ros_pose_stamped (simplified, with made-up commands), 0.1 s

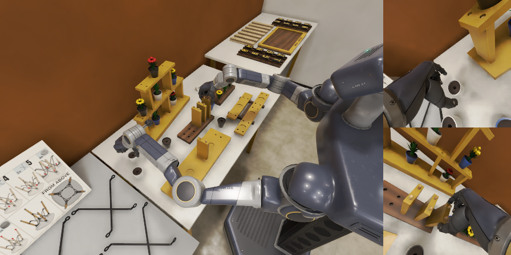R 599 -211 139, 0 0 -100, 100 -9 0, 35, tips 15 10 124, 16 77 125, 6 43 69, -10 40 61, -21 39 55. L 757 247 81, -1 -1 -100, -100 0 1, 50, tips 15 -2 124, 15 -91 126, 6 -44 74, -10 -40 66, -22 -39 59. Base. Camera 202 530 846, 37 -55 -74, -84 -54 -2
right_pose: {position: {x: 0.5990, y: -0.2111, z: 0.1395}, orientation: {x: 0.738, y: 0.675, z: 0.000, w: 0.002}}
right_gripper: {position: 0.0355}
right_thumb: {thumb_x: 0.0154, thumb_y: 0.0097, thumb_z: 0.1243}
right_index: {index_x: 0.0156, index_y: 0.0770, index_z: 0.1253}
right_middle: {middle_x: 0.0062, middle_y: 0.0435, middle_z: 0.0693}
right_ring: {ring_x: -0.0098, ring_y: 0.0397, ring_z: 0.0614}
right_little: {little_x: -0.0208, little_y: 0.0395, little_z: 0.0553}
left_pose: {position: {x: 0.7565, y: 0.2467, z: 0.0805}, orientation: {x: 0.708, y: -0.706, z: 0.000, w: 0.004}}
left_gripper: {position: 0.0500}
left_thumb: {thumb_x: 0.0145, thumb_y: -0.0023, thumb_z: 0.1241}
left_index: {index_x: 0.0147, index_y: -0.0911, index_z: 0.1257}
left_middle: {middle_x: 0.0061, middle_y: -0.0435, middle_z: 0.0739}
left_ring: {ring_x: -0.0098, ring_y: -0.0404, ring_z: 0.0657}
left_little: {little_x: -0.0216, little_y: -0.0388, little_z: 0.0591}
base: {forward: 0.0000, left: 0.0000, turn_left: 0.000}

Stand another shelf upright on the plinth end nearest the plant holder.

right_pose: {position: {x: 0.5982, y: -0.2106, z: 0.1467}, orientation: {x: 0.738, y: 0.675, z: 0.000, w: 0.002}}
right_gripper: {position: 0.0209}
right_thumb: {thumb_x: 0.0163, thumb_y: 0.0293, thumb_z: 0.1217}
right_index: {index_x: 0.0173, index_y: 0.0570, index_z: 0.1213}
right_middle: {middle_x: 0.0062, middle_y: 0.0435, middle_z: 0.0663}
right_ring: {ring_x: -0.0098, ring_y: 0.0397, ring_z: 0.0584}
right_little: {little_x: -0.0206, little_y: 0.0394, little_z: 0.0539}
left_gripper: {position: 0.0497}
left_thumb: {thumb_x: 0.0147, thumb_y: -0.0022, thumb_z: 0.1241}
left_index: {index_x: 0.0148, index_y: -0.0908, index_z: 0.1255}
left_middle: {middle_x: 0.0061, middle_y: -0.0435, middle_z: 0.0735}
left_ring: {ring_x: -0.0099, ring_y: -0.0412, ring_z: 0.0650}
left_little: {little_x: -0.0214, little_y: -0.0389, little_z: 0.0592}
base: {forward: 0.0000, left: 0.0001, turn_left: 0.000}
